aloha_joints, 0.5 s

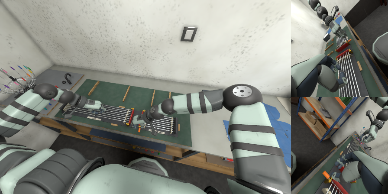R joints 104 8 60 111 22 -1 -81, 335 106 109, -5 0 -100, -5 100 0, 19, tips 12 24 105, 20 55 106, 5 55 106, -8 34 55. L joints 142 97 43 114 70 -24 -131, 355 355 156, -1 -1 -100, -41 91 -1, 3, tips 14 -28 91, 15 -51 92, 5 -37 62, -8 -34 55. Torso joints 725. Base. Head 12 52. Camera 127 19 692, 60 13 -79, 21 -98 0
[2.476, 1.688, 0.757, 1.988, 1.215, -0.414, -2.282, 0.04, 0.014, -0.028, 0.091, 0.015, -0.051, 0.092, 0.005, -0.037, 0.062, -0.008, -0.034, 0.055, 1.810, 0.144, 1.047, 1.932, 0.382, -0.015, -1.414, 0.24, 0.012, 0.024, 0.105, 0.020, 0.055, 0.106, 0.005, 0.055, 0.106, -0.008, 0.034, 0.055, 0.725, 0.000, 0.000, 0.000, 0.210, 0.905]

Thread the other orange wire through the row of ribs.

[2.476, 1.688, 0.757, 1.990, 1.215, -0.413, -2.279, 0.04, 0.014, -0.028, 0.091, 0.015, -0.051, 0.092, 0.005, -0.037, 0.062, -0.008, -0.034, 0.055, 1.801, 0.242, 1.034, 1.937, 0.367, -0.053, -1.492, 0.24, 0.012, 0.024, 0.105, 0.020, 0.055, 0.106, 0.005, 0.056, 0.106, -0.008, 0.034, 0.055, 0.725, 0.000, 0.000, 0.000, 0.210, 0.905]
